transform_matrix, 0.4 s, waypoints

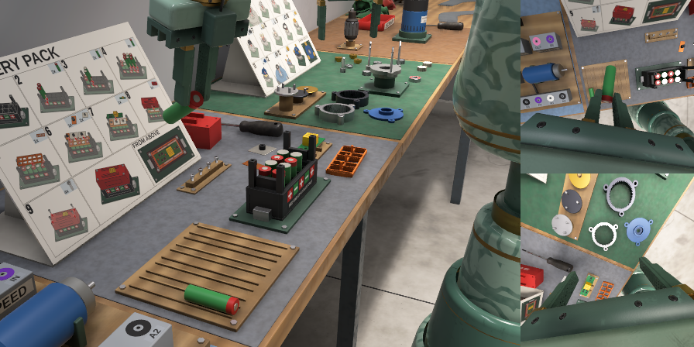R 464 -241 204, 0 0 -100, -71 -71 0, 110. L 361 421 257, 22 -4 -98, -24 -97 -1, 20. Base. Camera -82 947 467, 50 -76 -42, -84 -55 0
right matrix: 0.706 -0.709 0.003 0.464 -0.709 -0.706 -0.001 -0.241 0.003 -0.001 -1.000 0.204; gripper: 0.110
left matrix: 0.945 -0.244 0.216 0.361 -0.241 -0.970 -0.040 0.421 0.220 -0.014 -0.975 0.257; gripper: 0.020
base: 0.000 0.000 0.000

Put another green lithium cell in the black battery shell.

right matrix: 0.706 -0.709 0.002 0.464 -0.709 -0.706 0.000 -0.242 0.002 -0.001 -1.000 0.204
left matrix: 0.853 -0.499 -0.152 0.384 -0.488 -0.867 0.105 0.265 -0.184 -0.015 -0.983 0.271; gripper: 0.012
